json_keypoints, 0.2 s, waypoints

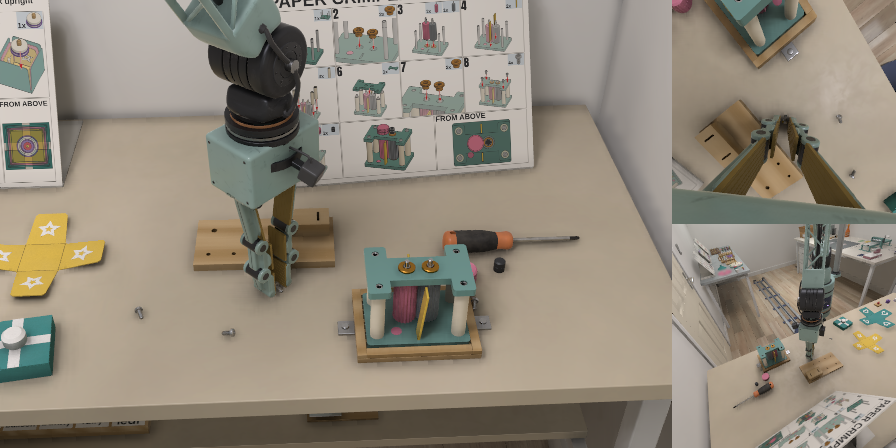R 610 -462 23, 0 0 -100, -70 72 0, 17. Base. Camera -322 -510 869, 77 -3 -63, -5 -100 0
{"arm": {"points": [610.8, -462.3, 143.4, 623.2, -475.6, 23.3, 597.4, -449.0, 23.4]}, "base": [0.0, 0.0, 0.000]}

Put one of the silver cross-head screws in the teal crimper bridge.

{"arm": {"points": [614.8, -459.0, 141.9, 627.4, -472.2, 21.9, 601.5, -445.6, 22.0]}, "base": [-0.2, 0.0, 0.000]}
